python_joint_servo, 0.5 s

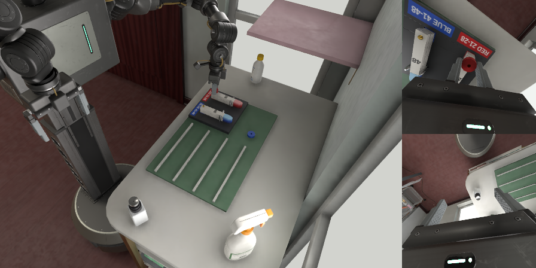R joints 133 28 -94 138 -70 37 -154, 340 -160 405, 0 0 -100, 0 100 0, 110. L joints 42 77 -59 114 -79 -16 149, 348 498 77, 0 0 -100, -44 90 0, 32. Torso joints 903. Base. Camera 908 -327 952, -39 51 -77, 78 63 2
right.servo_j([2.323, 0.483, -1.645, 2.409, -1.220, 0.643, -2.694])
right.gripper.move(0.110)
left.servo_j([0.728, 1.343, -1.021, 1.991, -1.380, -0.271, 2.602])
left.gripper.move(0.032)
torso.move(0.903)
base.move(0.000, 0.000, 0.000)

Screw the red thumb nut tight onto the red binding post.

right.servo_j([2.325, 0.484, -1.644, 2.410, -1.220, 0.646, -2.694])
left.servo_j([0.781, 1.350, -1.087, 1.995, -1.363, -0.261, 1.440])
left.gripper.move(0.000)
torso.move(0.902)
